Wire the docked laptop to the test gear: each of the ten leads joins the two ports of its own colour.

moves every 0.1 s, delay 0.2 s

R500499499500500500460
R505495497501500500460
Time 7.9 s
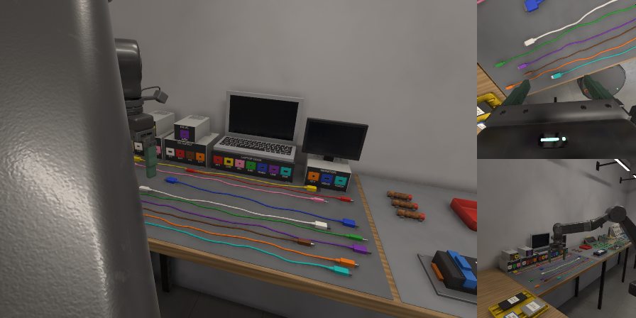C524 R445568381500600500585500447110e469481296

R512490494502499499460
R522481490503498499460
R530475487503497498460
R536470485504497498460
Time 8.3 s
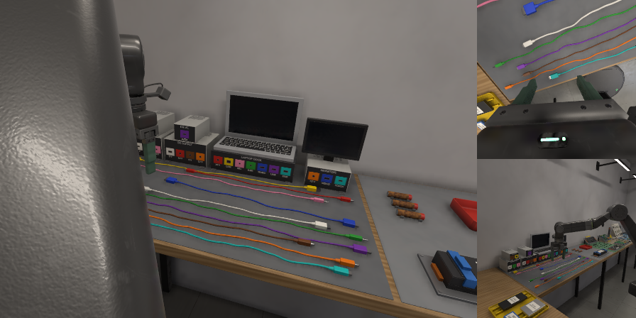C524 R449565380501600502585500448071e470479294

R538469484504497497500
R540469482504497497500
R540471481505496497500
R541472480505496497500
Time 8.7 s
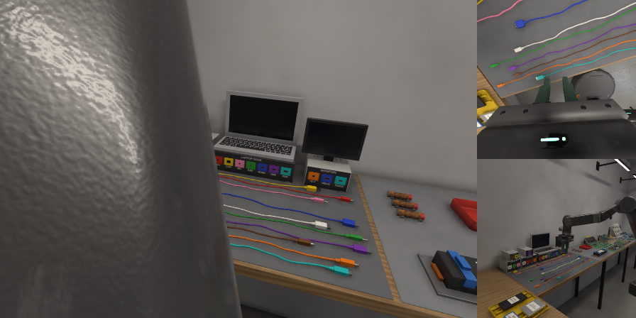C524 R467551373504600509588500452024e481464281

R541473478505497497500
R541476477505497497500
R542478476505496497500
R542480474506496497500
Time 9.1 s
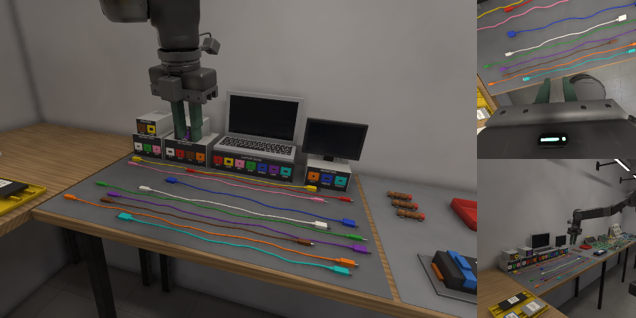C524 R483541366507598516590501456024e489456271

R542482472506496497500
R541484471506496497500
R541487471506496497500
R541489469506495497500
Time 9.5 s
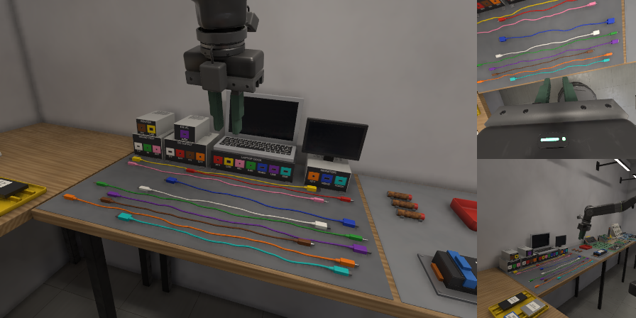C524 R503532353510596527593501463024e499447250

R541491468506495497500
R539494469506496497500
R536497470506497497500
R528498475505497498500
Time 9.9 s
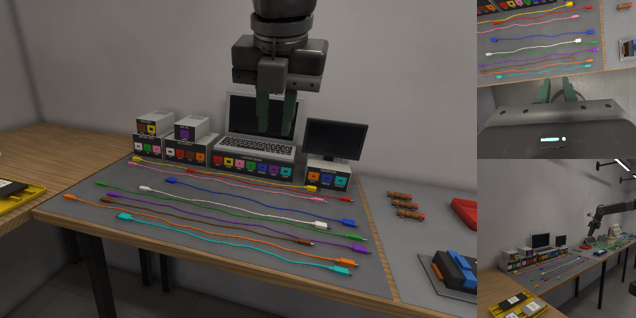C524 R521528340511592536595500470024e504444233

R519499482503498499500
R511499491502499499500
R505500497
R501500499
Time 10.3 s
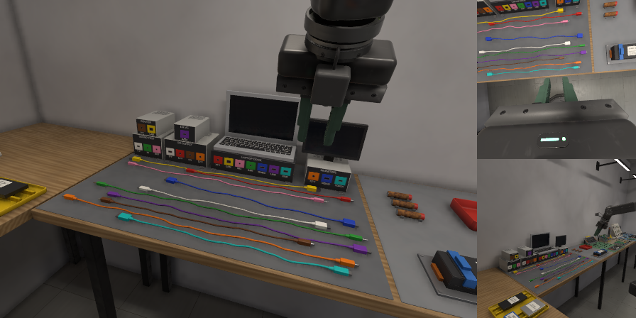C524 R531528333511590542596500473024e505443223

hold
hold
B501503500
B504511500
R499500501 B508522500
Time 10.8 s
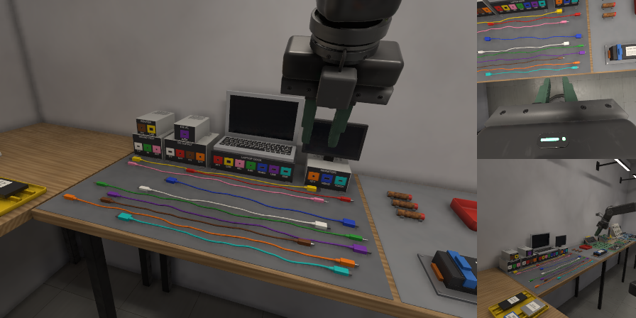C524 R531528332512590542596500473024e505443223

B513532500
B516541501
B519549501
B521555501
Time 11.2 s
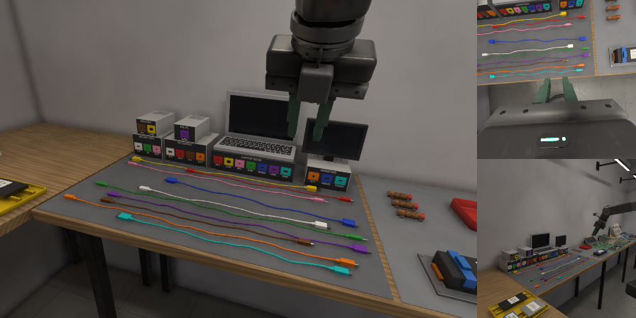C524 R526528339511590542596500473024e500443230

B522558501
B523560501
B523560500
B523559500
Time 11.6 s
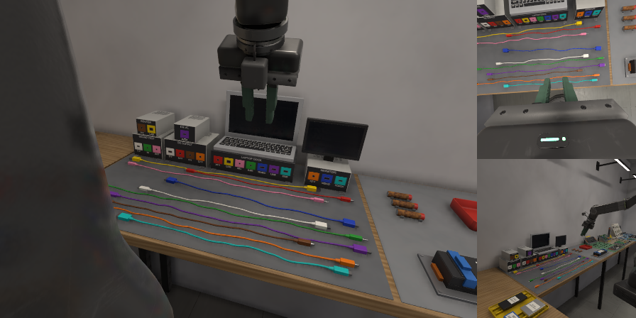C524 R508528363511590542597500474024e480443256

B521555501
B519549501
B516542501
B513533500
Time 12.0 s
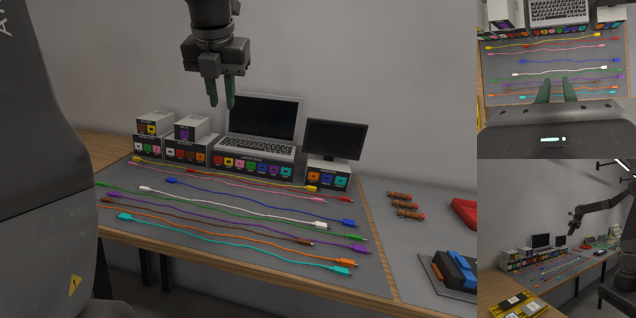C524 R491528385511590542597500474024e465443277

B509524500
B505513500
hold
hold
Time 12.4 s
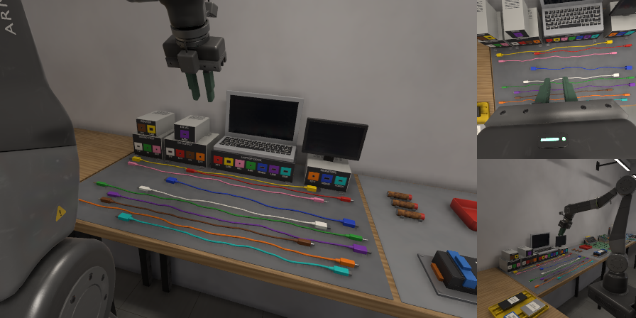C524 R483528396511590542597500474024e457443287

hold
hold
hold
hold
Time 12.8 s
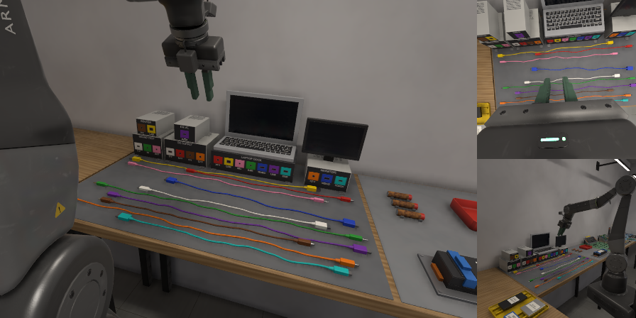C524 R483528396511590542597500474024e458443287

hold
R500501499
R500505499e500506500
R500512500e500513500
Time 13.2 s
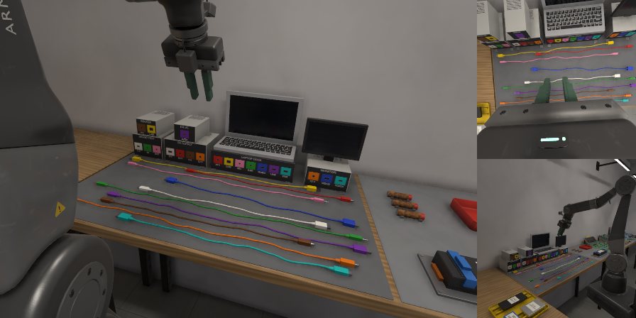C524 R483528396511590542597500474024e458443287

R500518500e500519500
R500523500e500521501
R500526499e500521502
R501523499e500520501
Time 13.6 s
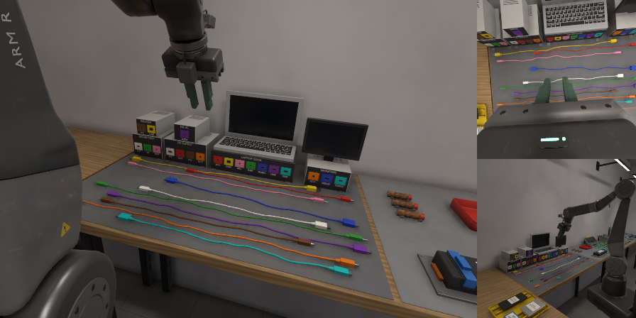C524 R483536396511590542597500474024e457451287

R501520499e500520500
R500519500e500520500
R500520500e500520500
R500520500e500520500
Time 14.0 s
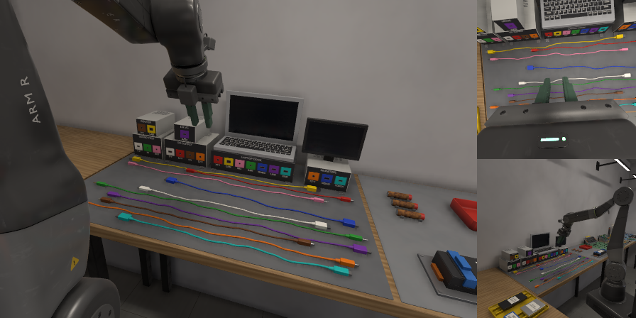C524 R483546396511590542597500474024e458459287

R500520499e500520500
R500519499e500520499
R500519499e500520500
R500519500e500520500
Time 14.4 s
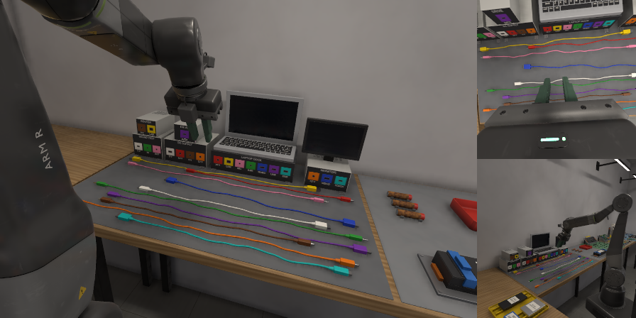C524 R483555396511590542597500474024e458468287

R500518500e500520500
R500514500e500520498
R500508499e500515497
hold
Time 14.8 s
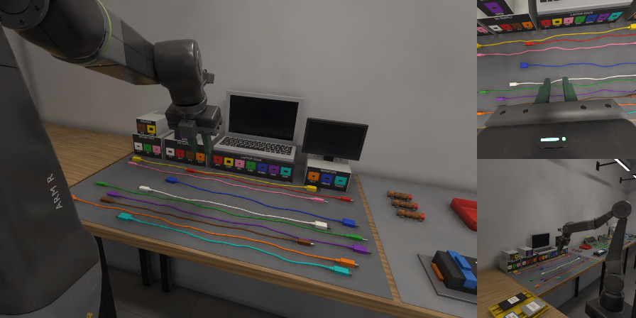C524 R483562396511590542597500474024e458477287

hold
hold
hold
hold
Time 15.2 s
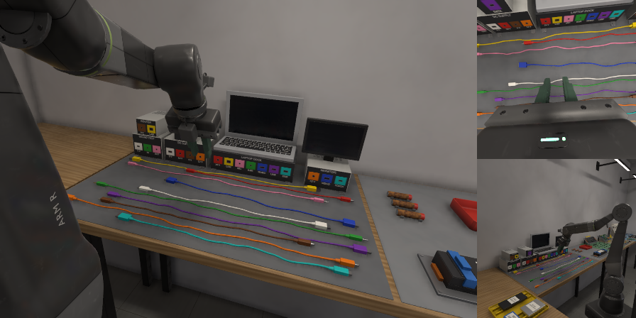C524 R483563396511590542597500474024e457479286

R496502504500497500494
R490503508500494500500
R485505513500489500500
R481506516500484500500
R479507517500482500500
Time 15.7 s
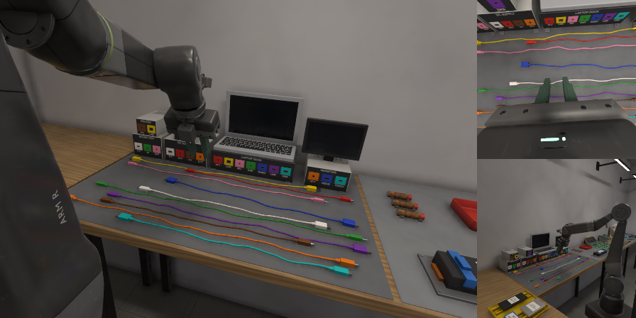C524 R480564398509590543598500480024e457479289

R478506518500482500500
R478506518500482500500
R478507518500481500500
R478507518500481501500
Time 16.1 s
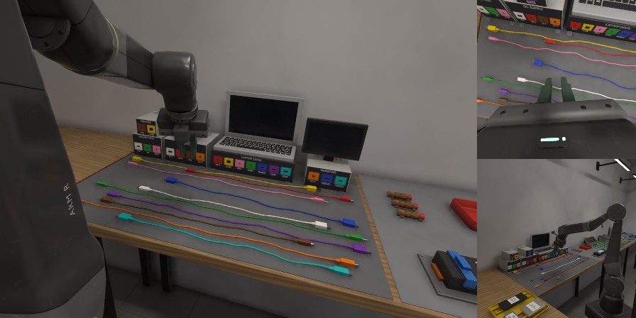C524 R470567406497590543600500507018e457479297

R478507518500482501500
R478506518500482500500
R478506518500481500500
R478506518500481500500
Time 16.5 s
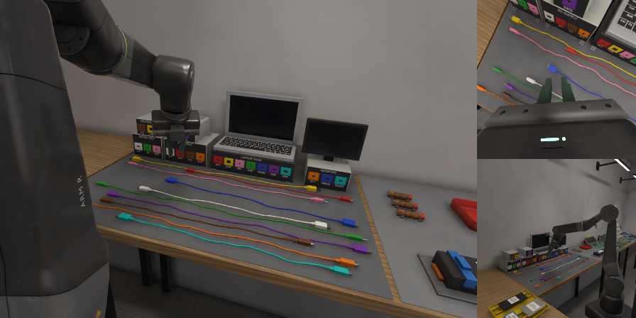C524 R460570414485590541594500535018e456481307

R478506517501482500500
R478506517501482501500
R478506518500481501500
R478506518500481500500
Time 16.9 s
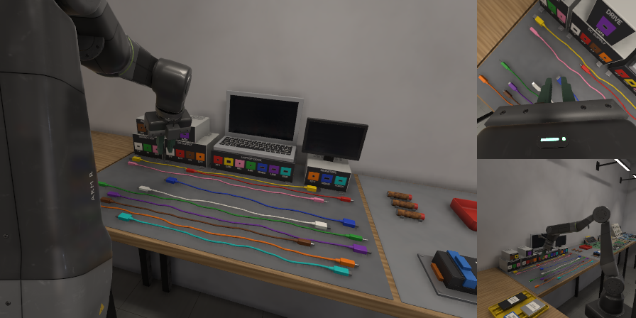C524 R450573422474590535580500560018e455484318

R478506518500482500500
R478506517500482500500
R478507517501482500500
R478506518501482501500
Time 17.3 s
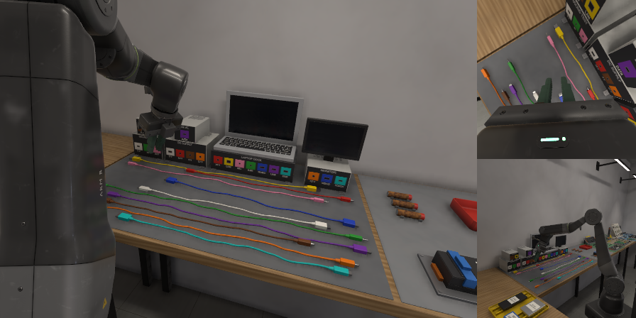C524 R440576430466590526560500580018e453488330

R477506519500482501500
R473508522500485500500
R470510523500489500500
R475508519500494500500
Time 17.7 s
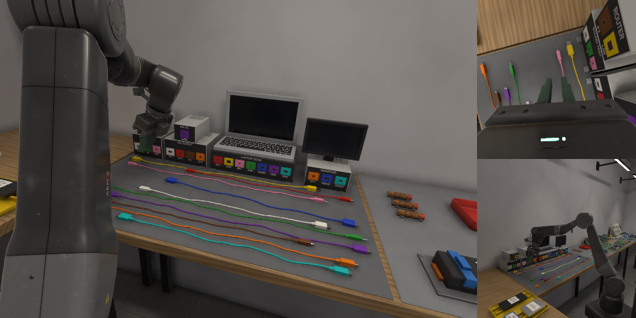C524 R429579438459590515536500593018e449496343

R484505513
R493501505
hold
R500499499
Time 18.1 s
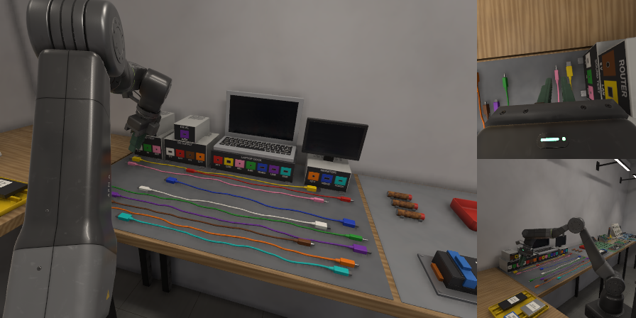C524 R419583446459590512529501596018e445501350

hold
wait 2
R501499497
R501498497
hold
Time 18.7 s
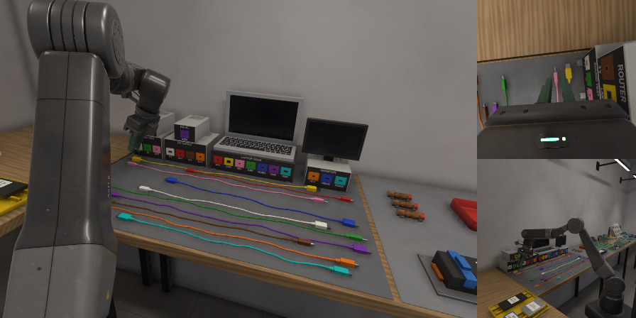C524 R419583446459590512529500596018e445501350

hold
hold
R498508499501499500500
R496518499501498500500
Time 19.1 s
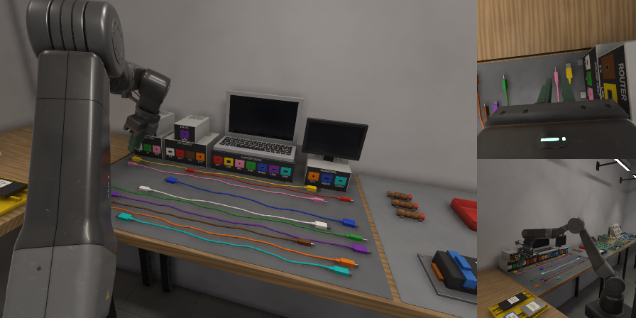C524 R419583446459590512529500596018e445500349

R495524499500498500500
R495524499
R497520499
R499514499
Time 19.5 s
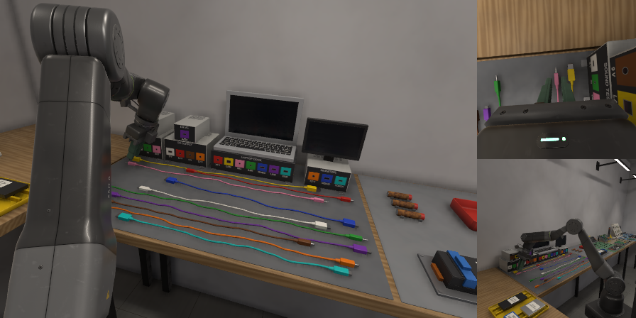C524 R418591446458590511527500596018e445502352

R500506499
R500501499
hold
R500499499500500500482
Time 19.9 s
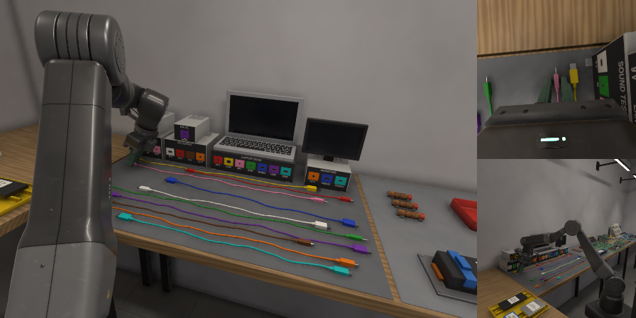C524 R417596446458590511527500596018e444504354

hold
hold
hold
hold
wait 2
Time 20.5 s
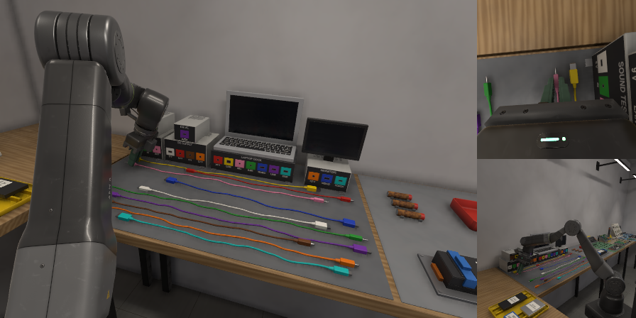C524 R417596446458590511527500596009e444504354

hold
R500489498501503500500
R500478498501507500500
R501469498500512500500
R503469498500515500500
R504477498500517500500
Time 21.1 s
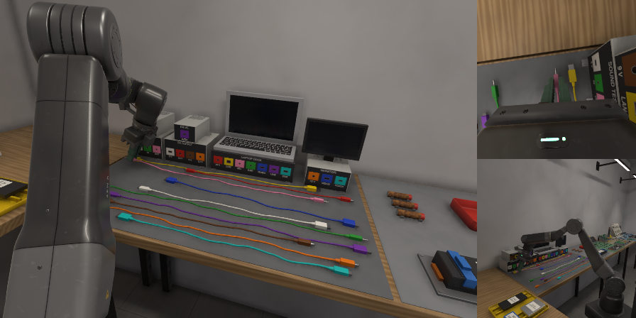C524 R417590446459590515534500594009e444502351

R505488498500518500500
R505495497500519500500
R506497497500519500500
R506497497500518500500
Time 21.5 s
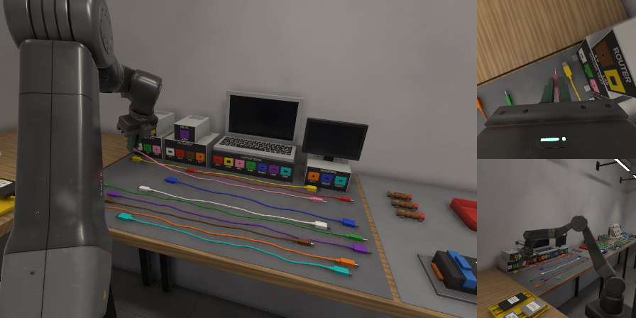C524 R419582445466590526561500580009e444496342

R506498496500518500500
R506497496500519500500
R506497497501519500500
R506498497501518500500
